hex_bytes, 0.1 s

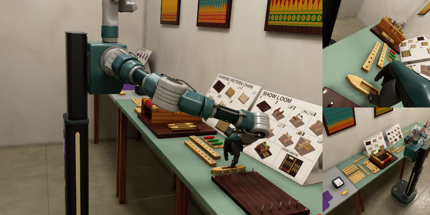R 288 500 1179, -4 99 11, -33 -12 94, 19, tips 15 23 124, 15 71 126, 6 43 74, -10 40 66, -22 39 59. Base. Camera 1348, 1 25 97, 100 -5 0

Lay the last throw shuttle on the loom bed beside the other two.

8037F8852800800800C2380080080080080C800800800800800800800800800800800800800
